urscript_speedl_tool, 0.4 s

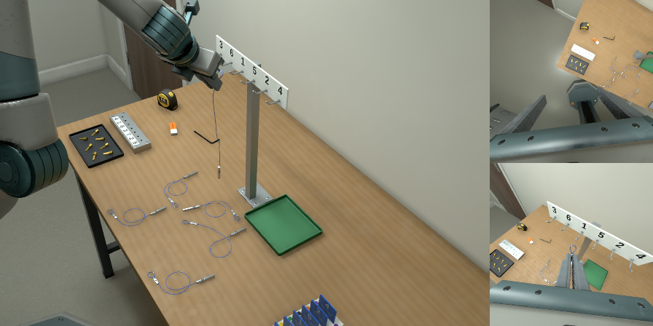R -63 614 991, 30 78 55, 86 2 -51, 6. L -556 445 1248, 0 100 0, 92 0 -39, 128. Camera 1039, 1 65 76, 100 -1 0

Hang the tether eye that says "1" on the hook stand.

speedl(in_tool([0.023, -0.005, 0.020, -0.10, 0.12, 0.05]), a=5) # right
rq_move(255) # right
speedl(in_tool([0.001, 0.000, 0.000, 0.00, 0.00, 0.00]), a=5) # left
rq_move(0) # left
